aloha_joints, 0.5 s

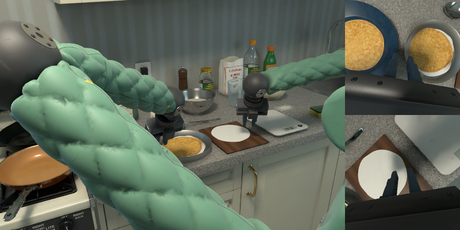R joints -36 117 48 134 -95 91 111, 593 -374 59, 31 -35 -88, -74 -67 0, 23. L joints 140 27 -127 121 -86 47 73, 688 0 84, 47 -17 -87, -29 -96 3, 22. Torso joints 470. Base. Camera -19 564 561, 69 -61 -39, -67 -74 -4
[2.452, 0.465, -2.221, 2.120, -1.495, 0.826, 1.272, 0.20, -0.632, 2.035, 0.846, 2.341, -1.660, 1.591, 1.931, 0.21, 0.470, 0.000, 0.000, 0.000]

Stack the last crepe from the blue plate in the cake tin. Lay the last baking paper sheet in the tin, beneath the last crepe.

[2.392, 0.655, -2.201, 2.143, -1.605, 1.056, 1.472, 0.20, -0.630, 2.032, 0.846, 2.340, -1.659, 1.592, 1.928, 0.21, 0.470, 0.000, 0.000, 0.000]
